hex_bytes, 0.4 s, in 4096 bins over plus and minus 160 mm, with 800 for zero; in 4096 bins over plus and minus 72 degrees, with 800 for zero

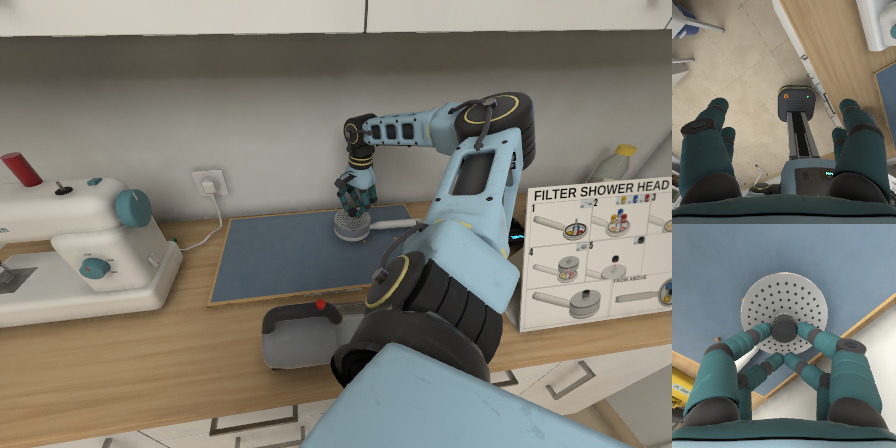R 60 445 606, -1 100 0, -77 0 64, 23, tips 18 -19 131, 19 20 131, -19 7 128, -19 -7 128. L -484 101 -15, 0 100 0, 44 0 90, 112, tips 19 66 131, 19 -66 131, -19 -66 131, -19 66 131. Base. Head -64 40. Camera 532, 0 64 77, 100 0 0

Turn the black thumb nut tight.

7FF801807800801805A8A8007AE8038008488048008CF82C80073882C805802802800800800000800800800800800800800800800800800800800800800800800
